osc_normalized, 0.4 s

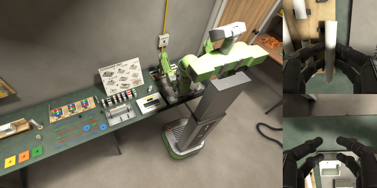R 473 -304 980, 0 0 -100, -100 -7 0, 24, tips 18 -20 146, 18 20 146, -18 21 147, -18 -20 147. L 539 145 905, 1 0 -100, -100 -1 -1, 15, tips 18 16 146, 18 -15 145, -18 -15 146, -18 15 146. Base. Camera -531 752 2161, 56 -20 -80, -34 -94 -1

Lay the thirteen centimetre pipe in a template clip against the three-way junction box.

[-0.004, -0.001, 0.001, 0.000, 0.000, 0.000, 0.61, 0.000, 0.000, 0.000, 0.000, 0.000, 0.000, 0.000, 0.000, 0.000, 0.000, 0.000, 0.000, -0.416, -0.326, 0.171, 0.003, -0.005, -0.677, 1.00, 0.000, 0.000, 0.000, 0.000, 0.000, 0.000, 0.000, 0.000, 0.000, 0.000, 0.000, 0.000, 0.000, 0.000, 0.000]
